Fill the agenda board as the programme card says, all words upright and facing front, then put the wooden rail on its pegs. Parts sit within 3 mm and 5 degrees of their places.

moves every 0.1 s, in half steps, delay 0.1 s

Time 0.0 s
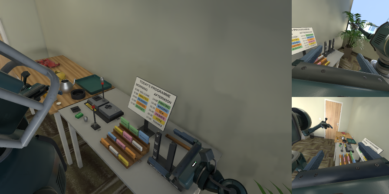C532 R521604345432508573566463565110e532629241 L400615415595510470470504405110e327649370

hold
Re497516508
Re490540525
Re486558538
Re483562546
R500500500e481562552
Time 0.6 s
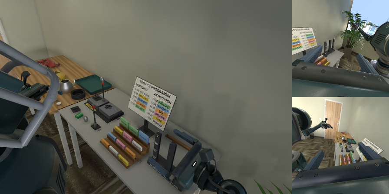C532 R521604345432508573566463565110e531636245 L400615415595510470470504405110e327648370

Re480558558
Re476554563
Re475550569
Re473544573
Re473538575
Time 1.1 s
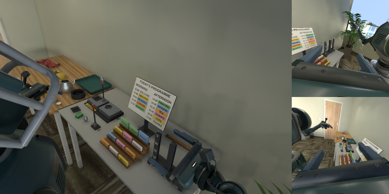C532 R521604345432508573566463565110e525651260 L400615415595510470470504405110e327648370

Re479524554
hold
hold
hold
B501502497
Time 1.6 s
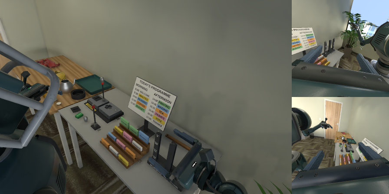C532 R521604345432508573566463565110e521656271 L400615415595510470470504405110e327648370

B506508486
B512515471
B518523457
B522528448
B525531443
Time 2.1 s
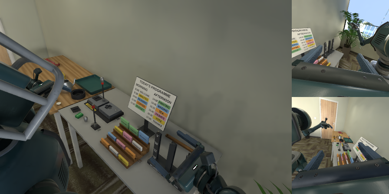C532 R523604344439508579572463559110e518656270 L409615424592510462461504408110e331648383

B525531442
B523529445
B519524454
B514518466
B508510481
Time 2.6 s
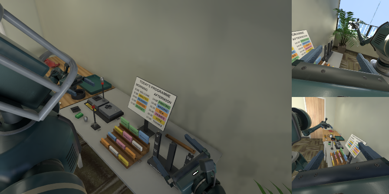C532 R527604342455508589582463544110e508656271 L431615443583510445444503417110e347648418

hold
hold
hold
hold
hold
